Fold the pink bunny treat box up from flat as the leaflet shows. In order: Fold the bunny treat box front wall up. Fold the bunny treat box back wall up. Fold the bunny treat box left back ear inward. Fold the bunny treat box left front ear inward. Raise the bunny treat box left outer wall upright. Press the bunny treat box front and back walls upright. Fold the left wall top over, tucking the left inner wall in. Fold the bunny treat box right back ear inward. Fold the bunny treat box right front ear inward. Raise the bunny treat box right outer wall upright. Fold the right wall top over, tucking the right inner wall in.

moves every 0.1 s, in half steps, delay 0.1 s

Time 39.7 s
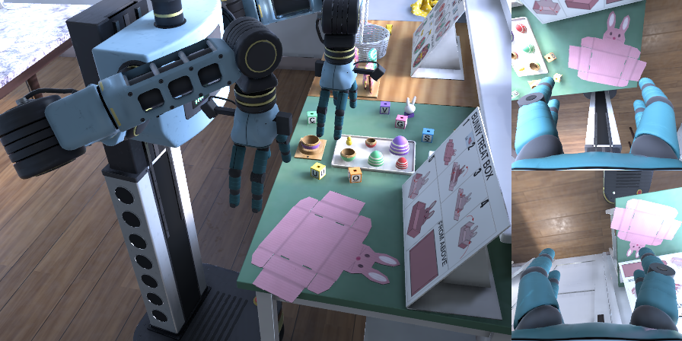C537 R492625408500600500538500592112t519434631i519566631m481566631r481434631e420588387 L532644482499600500462500408112t519566631i519434631m481434631r481566631e539600557

R534544556522500485500t500512500i500488500m500488500r500512500 L523528559478504488500t500495500i500505500m500505500r500495500
R548562576529500481500 L532538580468506484500t500495500i500505500m500505500r500495500
R550564582532500478500t500511500i500489500m500489500r500511500 L535540586465506484500t500495500i500505500m500505500r500495500
R552566580533500477500t500511499i500490499m500490499r500510499 L533542584465506484500t500495500i500505500m500505500r500495500
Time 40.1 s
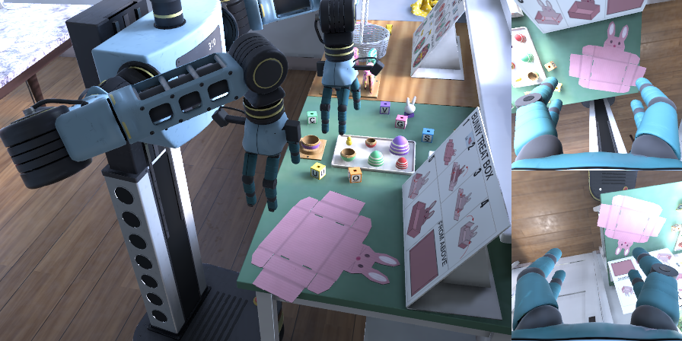C537 R498633417507599512538486592094t519445631i519556632m481556632r481444632e422590386 L536649491506599487459490409106t519561631i519439631m481439631r481561631e539604571

R552566578533502477500t500511497i500489499m500489499r500511499 L533542581468506484500t500495500i500504500m500505500r500495500
R551568576533502477500t500511491i500489494m500489494r500511494 L532542580468506484500t500495500i500504500m500504500r500496500
R551568579533500477500t500516484i500487487m500487487r500513487 L532542580468506484500t500496500i500504500m500504500r500496500
R551568579533500474500t500515484i500483483m500483483r500517483e528516495 L533542581466508482500t500496500i500504500m500504500r500496500
